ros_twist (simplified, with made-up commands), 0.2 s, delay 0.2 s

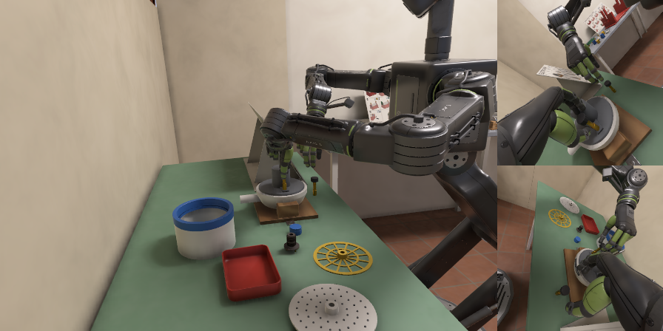R 371 -11 127, 0 0 -100, 44 90 0, 68, tips 15 5 124, 24 89 126, 6 89 126, -10 40 66, -22 39 59. L 476 122 143, 5 -28 -96, 13 95 -27, 34, tips 15 -22 124, 24 -71 125, 6 -71 126, -10 -41 60, -22 -40 54. Base. Camera 518 1033 457, 6 -95 -31, -100 -4 -7

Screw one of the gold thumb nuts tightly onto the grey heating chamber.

right_twist: {linear: {x: 0.000, y: 0.000, z: 0.000}, angular: {x: 0.00, y: 0.00, z: 0.00}}
right_gripper: {position: 0.068}
right_thumb: {thumb_x: 0.000, thumb_y: 0.000, thumb_z: 0.000}
right_index: {index_x: 0.000, index_y: 0.000, index_z: 0.000}
right_middle: {middle_x: 0.000, middle_y: 0.000, middle_z: 0.000}
right_ring: {ring_x: 0.000, ring_y: 0.000, ring_z: 0.000}
right_little: {little_x: 0.000, little_y: 0.000, little_z: 0.000}
left_twist: {linear: {x: 0.000, y: -0.006, z: 0.004}, angular: {x: 0.27, y: 0.29, z: 1.22}}
left_gripper: {position: 0.032}
left_thumb: {thumb_x: 0.000, thumb_y: 0.000, thumb_z: 0.000}
left_index: {index_x: 0.000, index_y: 0.000, index_z: 0.000}
left_middle: {middle_x: 0.000, middle_y: 0.000, middle_z: 0.000}
left_ring: {ring_x: 0.000, ring_y: 0.000, ring_z: 0.000}
left_little: {little_x: 0.000, little_y: 0.003, little_z: 0.006}
cmd_vel: {linear: {x: 0.000, y: 0.000}, angular: {z: 0.00}}
